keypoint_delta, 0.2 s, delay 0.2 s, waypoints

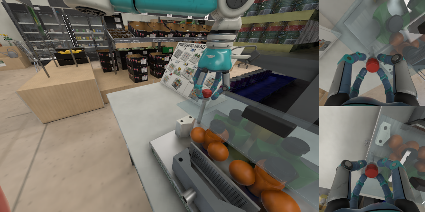R 301 151 45, 0 100 -1, -7 1 100, 36, tips 0 -25 123, 25 0 123, 0 25 123, -25 0 123. L 148 154 300, 1 100 -1, 59 -1 -81, 37, tips 0 26 123, 26 0 123, 0 -25 123, -25 0 123. Base. Head 30 34. Camera 1129, 0 56 83, 100 0 0

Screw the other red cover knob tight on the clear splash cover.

R500500500547500522454500477t500499500i500500500m500500500r500500500 L501500500527501544471500456t500500500i501500500m500500500 B500500500 E499500
